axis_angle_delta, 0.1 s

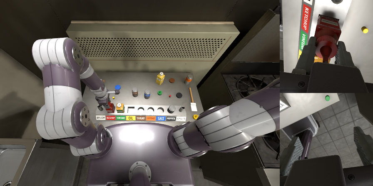R 164 -459 1073, 0 0 -100, -26 -97 0, 94. L 311 219 1007, -1 0 -100, 100 4 -1, 37. Base. Head 0 60. Camera 7 -1 1692, 50 0 -87, 0 -100 0

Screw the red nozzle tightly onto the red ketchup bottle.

right position: 0.0 0.0 0.0
left position: -0.1 0.0 -0.2; rotation: -0.02 0.01 -1.00 28.5; gripper: 2.7
base: 0.0 0.0 0.0
